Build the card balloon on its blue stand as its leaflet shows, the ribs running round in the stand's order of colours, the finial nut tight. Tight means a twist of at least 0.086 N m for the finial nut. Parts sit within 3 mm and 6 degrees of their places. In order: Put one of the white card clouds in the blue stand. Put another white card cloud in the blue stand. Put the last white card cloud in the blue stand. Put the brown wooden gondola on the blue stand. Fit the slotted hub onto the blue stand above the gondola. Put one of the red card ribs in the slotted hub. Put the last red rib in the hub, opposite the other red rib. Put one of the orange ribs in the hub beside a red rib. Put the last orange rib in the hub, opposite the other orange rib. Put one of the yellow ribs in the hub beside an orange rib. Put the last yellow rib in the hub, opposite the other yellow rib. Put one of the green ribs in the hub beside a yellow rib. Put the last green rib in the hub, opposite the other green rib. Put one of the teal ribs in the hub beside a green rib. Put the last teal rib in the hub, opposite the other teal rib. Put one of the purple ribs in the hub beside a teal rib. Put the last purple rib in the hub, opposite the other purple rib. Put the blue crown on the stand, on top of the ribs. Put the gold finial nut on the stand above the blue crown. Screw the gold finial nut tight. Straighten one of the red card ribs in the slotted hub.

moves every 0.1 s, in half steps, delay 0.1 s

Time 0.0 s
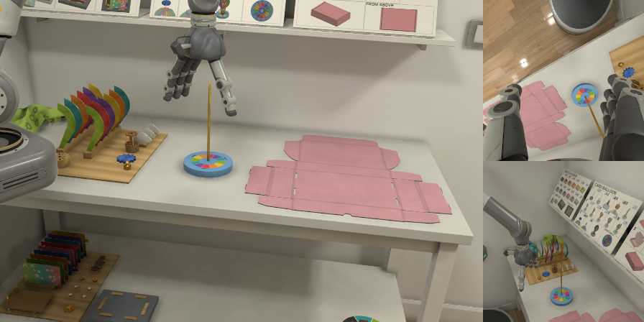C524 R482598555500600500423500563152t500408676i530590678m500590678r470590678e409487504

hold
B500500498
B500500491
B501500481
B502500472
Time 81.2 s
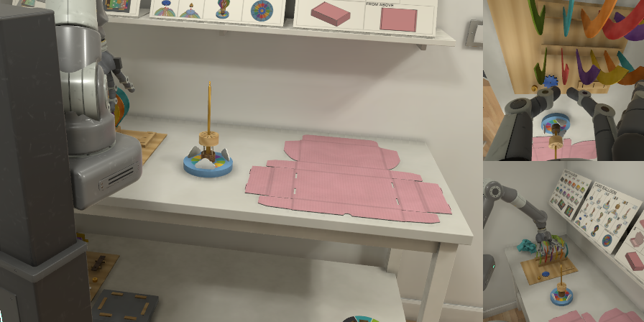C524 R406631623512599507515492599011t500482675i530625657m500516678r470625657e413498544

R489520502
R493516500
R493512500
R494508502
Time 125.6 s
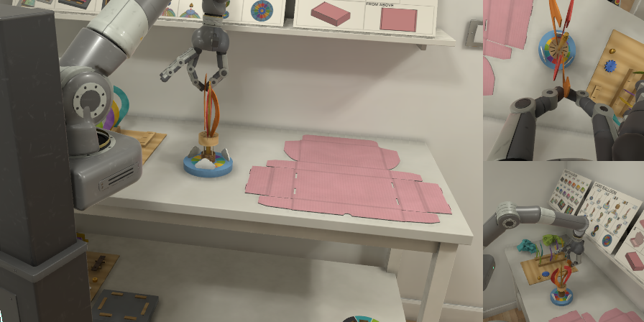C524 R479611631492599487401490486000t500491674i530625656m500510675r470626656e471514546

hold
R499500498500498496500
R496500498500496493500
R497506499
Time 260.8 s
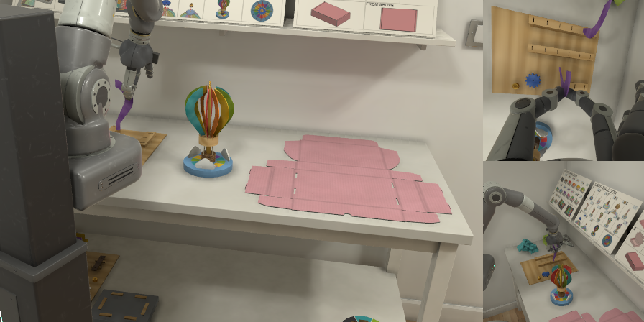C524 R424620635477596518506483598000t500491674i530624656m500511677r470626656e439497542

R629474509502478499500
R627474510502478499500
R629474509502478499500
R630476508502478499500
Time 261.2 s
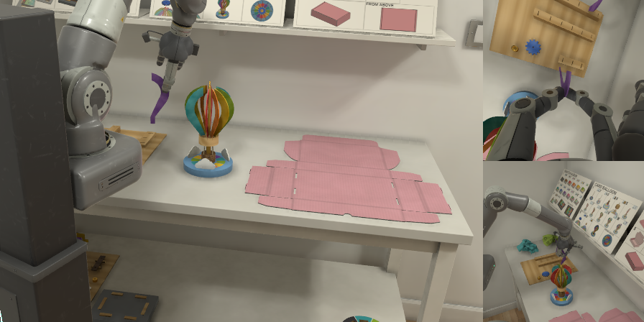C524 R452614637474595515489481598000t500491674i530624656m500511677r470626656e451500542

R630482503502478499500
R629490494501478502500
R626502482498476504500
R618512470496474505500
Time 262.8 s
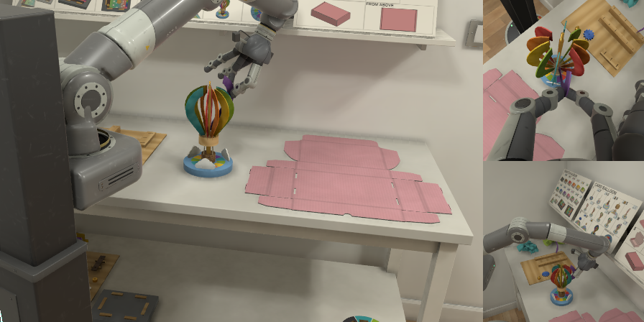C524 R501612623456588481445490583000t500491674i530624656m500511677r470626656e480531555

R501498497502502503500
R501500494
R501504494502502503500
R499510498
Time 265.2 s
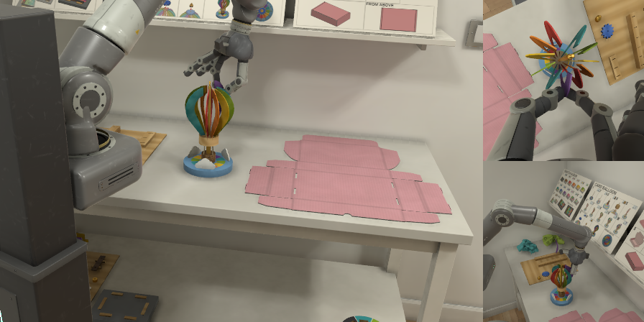C524 R494612622478597493420486559000t500491674i530624656m500511677r470626656e471510542

hold
hold
R499502498501498502500
R499504498503496501500
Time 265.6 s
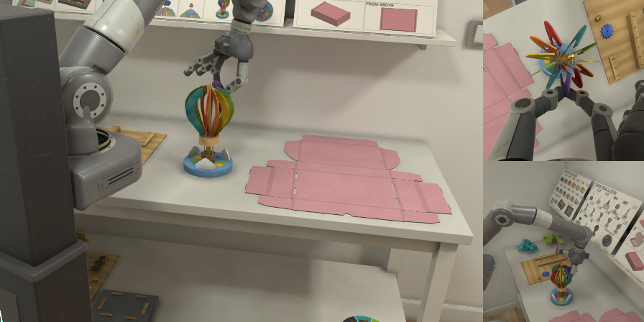C524 R494612622478597493420486559000t500491674i530624656m500511677r470626656e471510542

R501508497503496501500
R501510497501496502500
R502512499501498502500
R503512501
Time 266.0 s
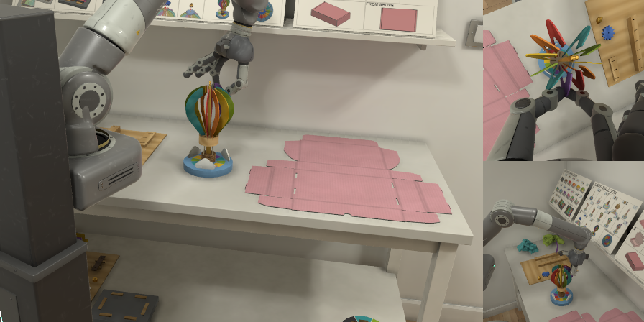C524 R494614621477597494419484556000t500491674i530624656m500511677r470626656e471510542

R500508500
R499506498500502500500
hold
hold
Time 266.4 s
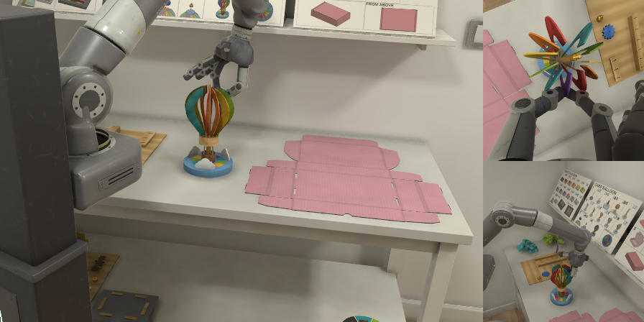C524 R494615621477597494419484557000t500491674i530624656m500511677r470626656e472511542

hold
Rt500505497m500493497
Rt500501500m500499500
Rt500499500m500501500
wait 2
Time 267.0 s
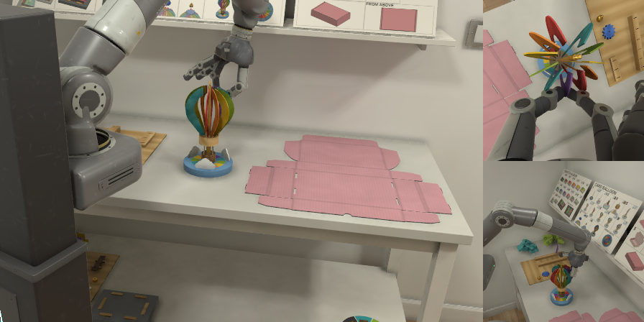C524 R494615621477597494419484557000t500490674i530624656m500513677r470626656e472511542

Rt500500499
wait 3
R511492514
R520482528
R515478535502502499500m500499499
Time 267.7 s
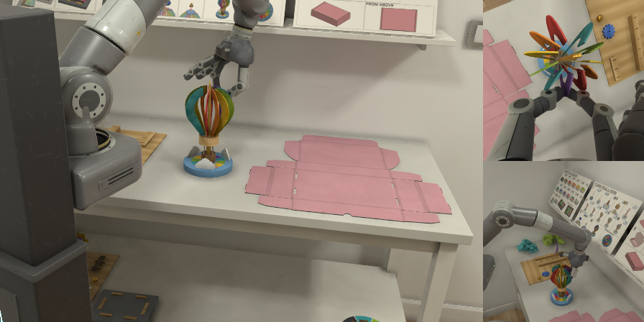C524 R495615622477597495419484557000t500489673i530624656m500513677r470626656e472512542

R501474532504506500500t500498501m500499500
R474474530506514498500t500496502m500501501r500499501
R449478532509522499500t500495502m500502501
R420488534509530499500m500502501
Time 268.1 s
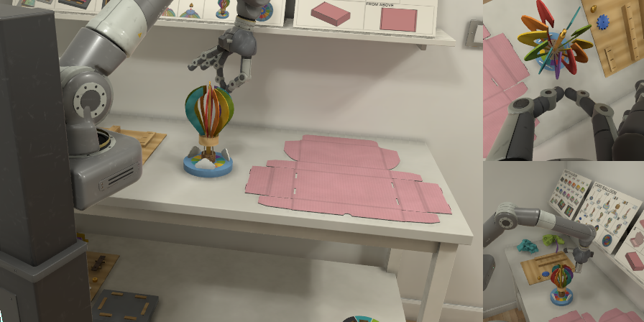C524 R495609630477597498423483561001t500488674i530624656m500512677r470626656e471513545

R400498537508534497500t500497501
R388510533503534498500
R382518527502534499500
R383522524500534500500
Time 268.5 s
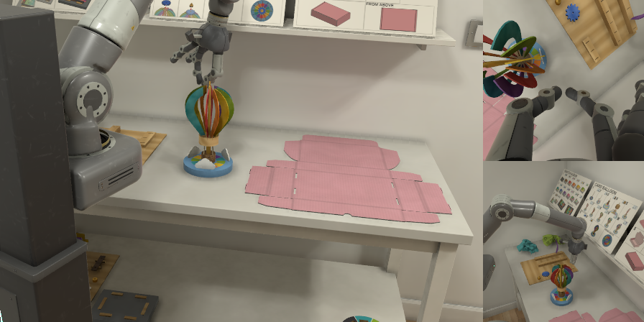C524 R474609637479597508439481577006t500485675i530624656m500514678r470625657e462506544

R382522522500534500500
R381524525498534501500
R382524527499534503500
R383524529498534504500
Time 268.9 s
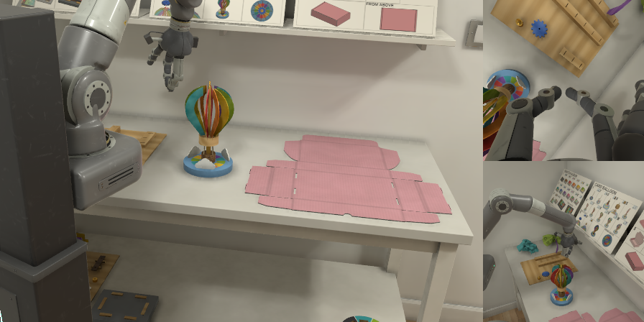C524 R448614643482598512462482591006t500484675i530624656m500514678r470625657e449503547

R386522529497532502500
R386522534497532502500
R386522534497532502500
R390522532497530502500
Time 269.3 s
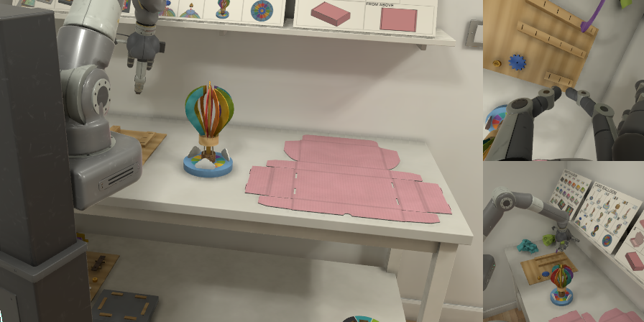C524 R422619650484598514487484598006t500484675i530624656m500514678r470625657e437505553

R397520532497528502500
R413520527497524502500
R430518520499518503500
R452516514501514502500
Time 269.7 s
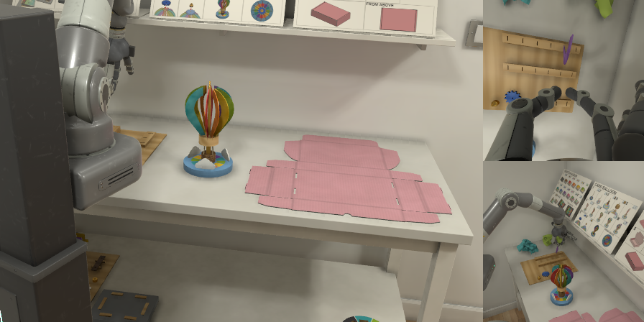C524 R399624657485598513509488599006t500484675i530624656m500514678r470625657e424511561

R465514508501508502500
R475514506501504502500
R486514504
hold
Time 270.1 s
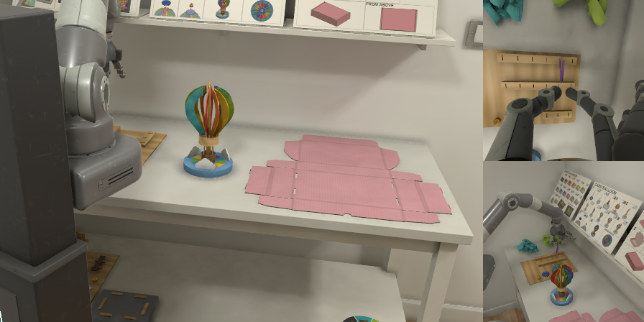C524 R391628659485598514516488598006t500484675i530624656m500514678r470625657e419514563

R500500500500500500500
hold
hold
hold
R495512496503502501500t500498500m500502500
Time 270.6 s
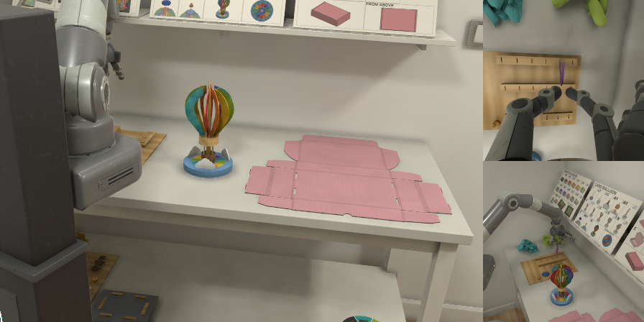C524 R390629659485598514516488598006t500484675i530624656m500514678r470625657e419515564

R490522492507502500500
R490526495
R490520499
R492516503
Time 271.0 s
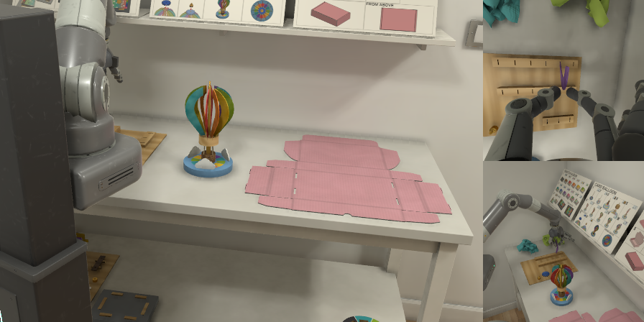C524 R388632658485597517517485597010t500483675i530624656m500516678r470625657e418514564

R494510502
hold
hold
R500500500
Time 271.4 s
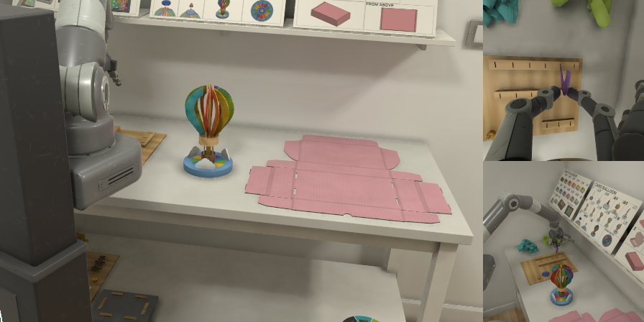C524 R387635659485597517517485597010t500482675i530624656m500516678r470625657e417516565

hold
Rt500511497m500488496r500501499
Rt500513496m500486494
Rm500488495
Rt500510497m500487494
Rt500514494
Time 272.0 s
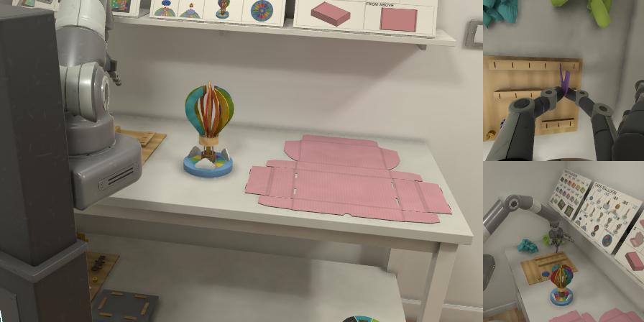C524 R387635659485597517517485597000t500490674i530624656m500510676r470626656e417516565

hold
hold
hold
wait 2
R502484499
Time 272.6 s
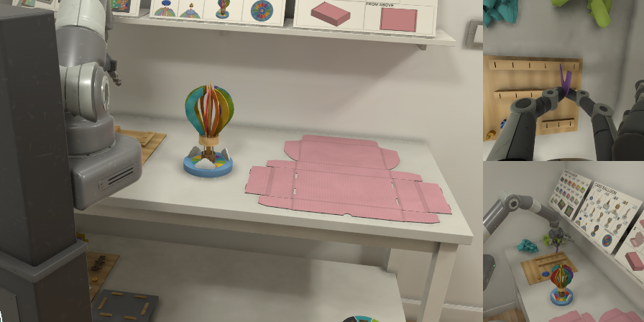C524 R387635659485597517517485597000t500492674i530624656m500511676r470626656e417516565

R502468499
R502458496500502500500
R504458495500504500500
R514464484500512500500
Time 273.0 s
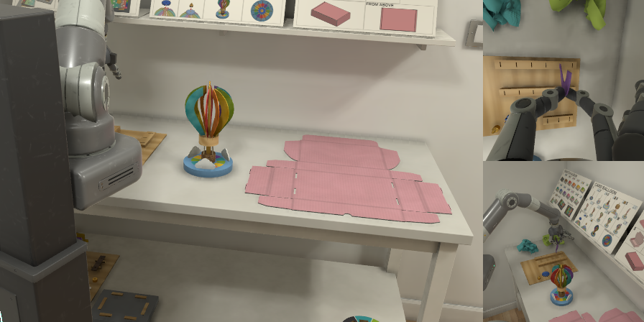C524 R387628658485597518518485597000t500492674i530624656m500511676r470626656e417513563

R524472471501522502500
R538480452501536502500
R550482440503548501500
R560482429504556502500
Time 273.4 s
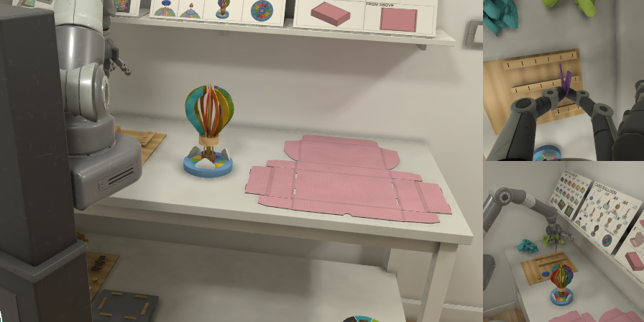C524 R394623651489597522539484591000t500492674i530624656m500511676r470626656e418505554

R566484421504562502500
R569486419503566501500
R568486420503566501500
R568486420504566500500
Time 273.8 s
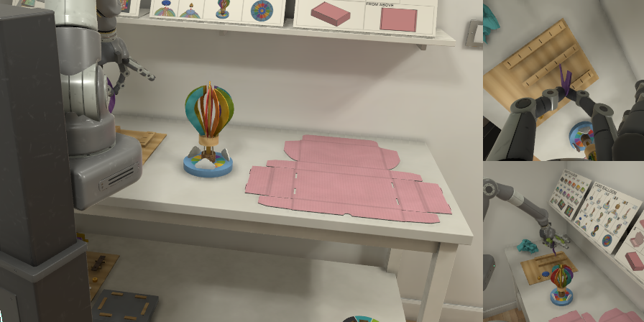C524 R409619634499596529577483561000t500492674i530624656m500511676r470626656e416494538

R570486420503566498500
R569486421502566496500
R569486421502568496500
R570488423502568496500
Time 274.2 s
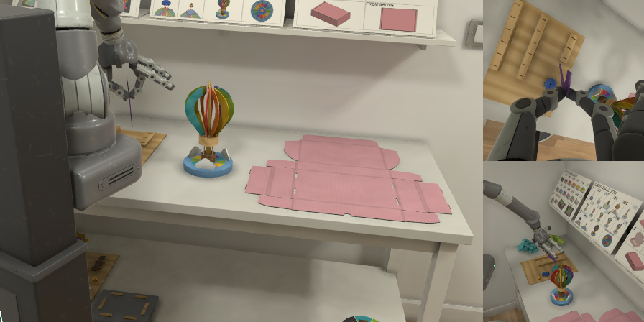C524 R424616616514595529597481515000t500492674i530624656m500511676r470626656e414487522

R572488424502566496500
R576490429502566496500
R577492430502566496500
R578494437502562496500
